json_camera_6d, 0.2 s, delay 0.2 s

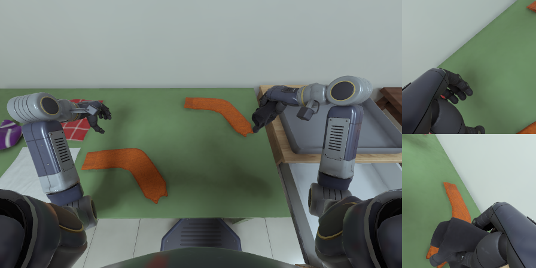R 233 -80 570, -12 44 89, -65 -71 26, 13, tips 14 27 126, 22 55 127, 4 55 127, -13 52 122, -27 49 110. L -374 -41 603, 0 55 83, 0 83 -55, 53, tips 15 -13 125, 21 -81 126, 4 -81 125, -13 -81 122, -27 -83 109. Base. Head 0 56. Camera 1411, 0 -56 -83
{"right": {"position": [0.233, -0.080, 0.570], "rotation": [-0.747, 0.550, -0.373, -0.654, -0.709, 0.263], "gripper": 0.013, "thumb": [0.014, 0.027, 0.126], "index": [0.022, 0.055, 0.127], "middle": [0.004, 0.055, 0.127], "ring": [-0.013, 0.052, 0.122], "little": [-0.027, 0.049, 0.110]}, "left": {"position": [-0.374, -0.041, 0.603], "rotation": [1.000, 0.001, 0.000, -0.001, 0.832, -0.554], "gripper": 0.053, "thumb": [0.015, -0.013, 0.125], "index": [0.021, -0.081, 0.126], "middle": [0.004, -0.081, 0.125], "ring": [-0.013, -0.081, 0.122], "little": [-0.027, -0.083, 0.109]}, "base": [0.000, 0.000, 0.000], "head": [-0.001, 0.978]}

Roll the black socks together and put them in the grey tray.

{"right": {"position": [0.298, -0.099, 0.578], "rotation": [-0.864, 0.417, -0.280, -0.495, -0.805, 0.328], "gripper": 0.000, "thumb": [0.015, 0.036, 0.125], "index": [0.021, 0.051, 0.125], "middle": [0.004, 0.051, 0.125], "ring": [-0.013, 0.051, 0.121], "little": [-0.027, 0.050, 0.109]}, "left": {"position": [-0.375, -0.040, 0.603], "rotation": [1.000, 0.001, 0.000, -0.001, 0.833, -0.554], "gripper": 0.053, "thumb": [0.015, -0.013, 0.125], "index": [0.021, -0.080, 0.125], "middle": [0.004, -0.081, 0.125], "ring": [-0.013, -0.081, 0.122], "little": [-0.027, -0.083, 0.109]}, "base": [0.000, 0.000, 0.000], "head": [-0.001, 0.978]}
